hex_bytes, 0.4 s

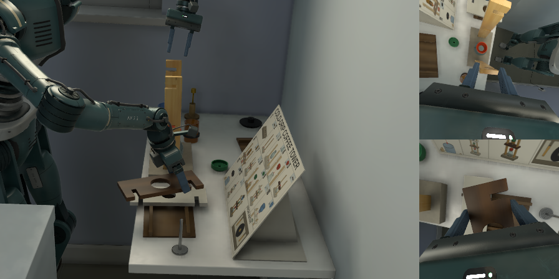R -36 783 1407, 34 93 15, 41 0 -91, 89. L -68 520 1766, -15 92 -35, -99 -16 0, 43. Base. Camera 890, 3 42 91, 100 -6 0

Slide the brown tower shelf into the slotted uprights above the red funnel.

7053B765E9638054B34988008008008008008009CF800800800
